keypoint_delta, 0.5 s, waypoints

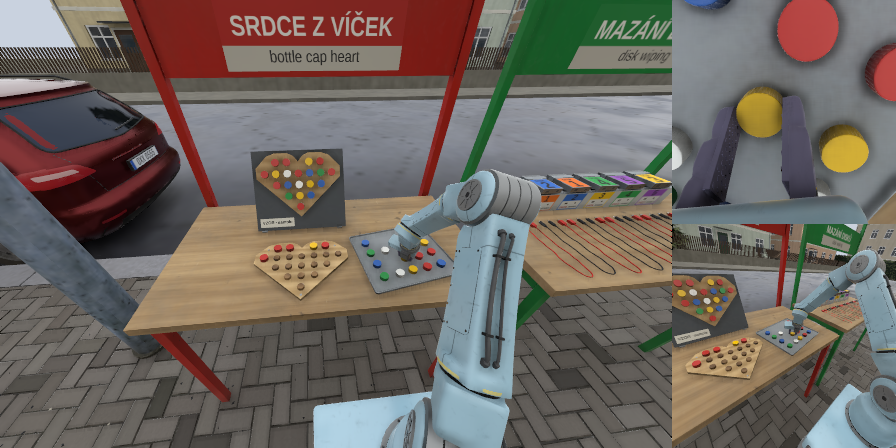R 282 635 600, 23 94 25, 77 -1 -64, 31. Base. Camera 659, 0 62 79, 100 0 0

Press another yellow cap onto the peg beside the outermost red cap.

R495480500524500480476500520
